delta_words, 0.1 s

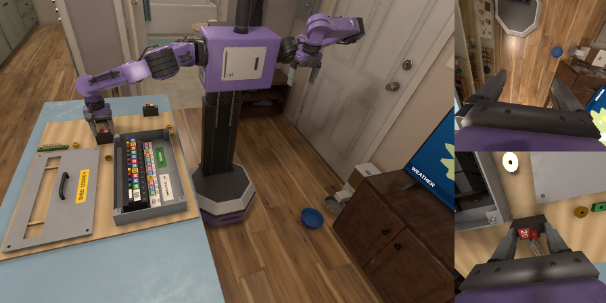R -473 672 846, 0 100 0, -95 0 -31, 58. L 351 427 967, 0 100 0, 95 0 31, 94. Base. Camera 1562, 6 66 75, 100 -9 0

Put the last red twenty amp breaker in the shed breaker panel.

R down 1 close 40 L left 1 B500500500
